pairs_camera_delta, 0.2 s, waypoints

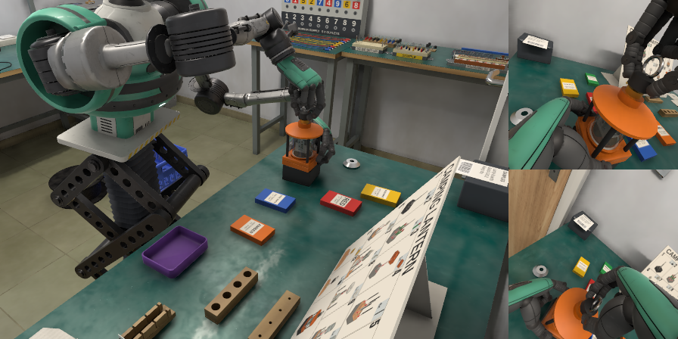R 123 -138 960, 1 86 52, 84 27 -46, 20, tips 15 29 124, 23 65 125, 6 63 124, -10 40 64, -21 39 58. L 133 -40 1035, -48 82 -32, -82 -29 49, 70, tips 15 -5 125, 23 -90 127, 6 -90 125, -10 -43 56, -22 -42 51. Base. Camera 561, -1 -86 -52

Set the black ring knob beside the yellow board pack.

R: position x=-1 y=-1 z=-1 rotation rx=-0.2 ry=-45.2 rz=-27.3 grip=-15 thumb thumb_x=+3 thumb_y=+25 thumb_z=-10 index index_x=-2 index_y=-13 index_z=-4 middle middle_x=+0 middle_y=-11 middle_z=-5 ring ring_x=+0 ring_y=+0 ring_z=-4 little little_x=+1 little_y=+0 little_z=-3 | L: position x=+0 y=-1 z=+0 rotation rx=-0.2 ry=-0.1 rz=-0.1 grip=-14 thumb thumb_x=+1 thumb_y=-25 thumb_z=-2 index index_x=-1 index_y=+12 index_z=+0 middle middle_x=+0 middle_y=+12 middle_z=-1 ring ring_x=+0 ring_y=+1 ring_z=+0 little little_x=+1 little_y=+1 little_z=+1 | base forward=+0 left=+0 turn_left=+0.0
